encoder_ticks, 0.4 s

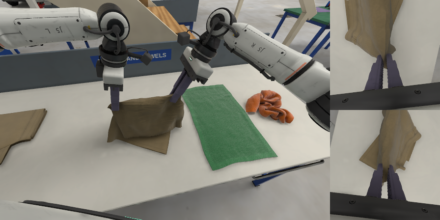R joints 82 12 -70 66 -82 89 -57, 513 37 1021, -16 42 -89, 94 35 -1, 11. L joints 105 39 -101 100 -81 101 -11, 442 234 1020, -9 23 -97, -94 -35 0, 10. Torso joints 400. Base. Head 9 49. Camera 147 12 1366, 65 10 -75, 15 -99 0
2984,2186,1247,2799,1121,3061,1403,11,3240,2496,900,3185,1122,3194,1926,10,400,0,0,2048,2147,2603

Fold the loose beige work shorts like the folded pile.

3042,2171,1271,2774,1150,3112,1421,6,3336,2480,876,3156,1198,3226,1902,6,400,0,0,2048,2146,2602
